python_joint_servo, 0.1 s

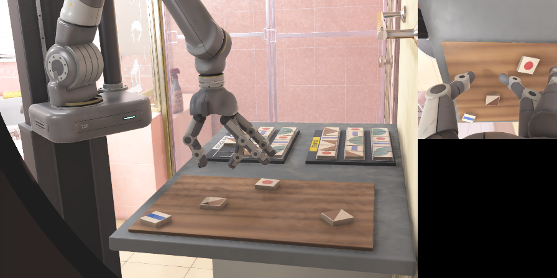R joints -26 18 1 128 -10 39 -20, 430 187 77, 1 1 -100, 80 60 2, 52, tips 0 -39 176, 30 124 157, 0 36 178, -30 123 158. Torso joints 713. Base. Camera 1471 -527 472, -80 53 -26, 57 82 -6
arm.servo_j([-0.453, 0.307, 0.013, 2.235, -0.171, 0.674, -0.355])
arm.gripper.move(0.052)
arm.move_thumb(0.000, -0.039, 0.176)
arm.move_index(0.030, 0.124, 0.157)
arm.move_middle(0.000, 0.036, 0.178)
arm.move_ring(-0.030, 0.123, 0.158)
torso.move(0.713)
base.move(0.000, 0.000, 0.000)

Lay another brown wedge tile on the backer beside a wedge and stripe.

arm.servo_j([-0.355, 0.346, -0.002, 2.173, -0.166, 0.701, -0.475])
arm.move_thumb(0.000, -0.038, 0.176)
arm.move_ring(-0.030, 0.124, 0.158)
